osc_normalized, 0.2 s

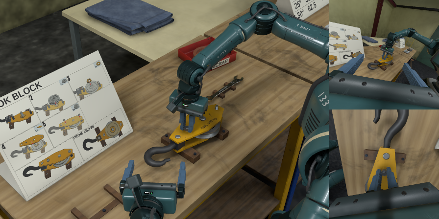R 493 -25 86, 2 0 -100, 100 -1 2, 16. L 438 320 260, 28 -96 -7, -95 -29 8, 110. Base. Camera 141 945 996, 31 -71 -63, -91 -40 0

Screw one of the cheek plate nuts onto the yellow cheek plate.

[0.002, 0.000, 0.000, 0.001, 0.002, -0.685, 1.00, 0.000, 0.000, 0.000, 0.000, 0.000, 0.000, -1.00, 0.000, 0.000, 0.000]
